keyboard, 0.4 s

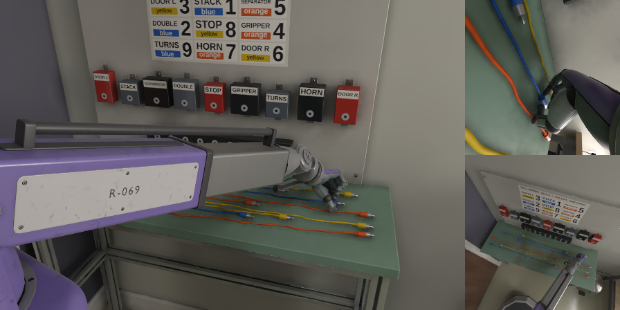R 280 566 879, 57 80 -20, 31 2 95, 6, tips 17 30 104, 18 66 104, 6 36 87, -9 32 79, -18 32 70. Base. Camera 1367, 0 42 91, 100 1 0

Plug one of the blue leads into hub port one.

> x6 thumb 0 5 0 index 0 -4 0
